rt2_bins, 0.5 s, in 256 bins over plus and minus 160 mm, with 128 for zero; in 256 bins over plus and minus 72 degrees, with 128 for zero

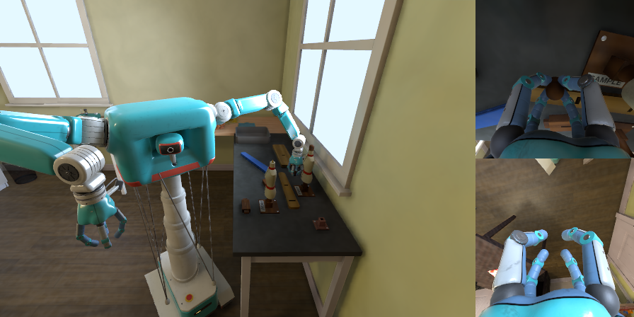R 423 -304 317, 1 -1 -100, 100 -1 1, 34, tips 0 -24 123, 24 0 123, 0 23 123, -24 0 123. L 205 707 57, 0 0 -100, 94 34 0, 19, tips 0 16 122, 15 0 122, 0 -16 122, -16 0 122. Base. Camera 947 -266 754, -72 52 -45, 58 81 1

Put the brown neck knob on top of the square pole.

0 128 128 128 128 128 128 186 128 128 128 128 128 128 128 128 128 128 128 128 129 82 207 128 128 148 247 128 128 128 128 128 128 128 128 128 128 128 128 128 128 128
